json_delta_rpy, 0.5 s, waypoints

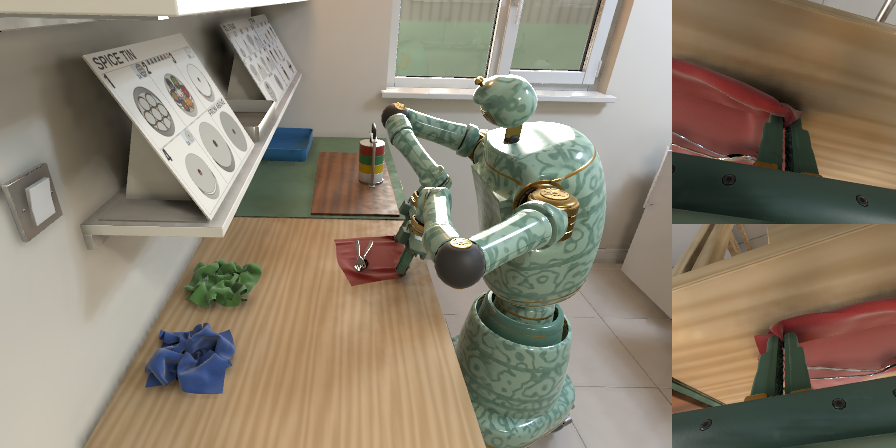R 423 -31 25, 41 -1 -91, 5 100 1, 4. L 439 141 28, 32 -1 -95, 0 100 -1, 5. Base. Camera 615 1111 676, 0 -88 -47, -100 -1 2

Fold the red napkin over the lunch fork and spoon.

{"right": {"position": {"x": -1.5, "y": 0.1, "z": -2.5}, "rotation": {"roll": -0.1, "pitch": -0.1, "yaw": -0.1}, "grip": 0.03}, "left": {"position": {"x": -1.6, "y": 0.1, "z": -1.8}, "rotation": {"roll": 0.0, "pitch": -0.2, "yaw": 0.0}, "grip": 0.03}, "base": {"forward": 0.1, "left": 0.1, "turn_left": 0.0}}
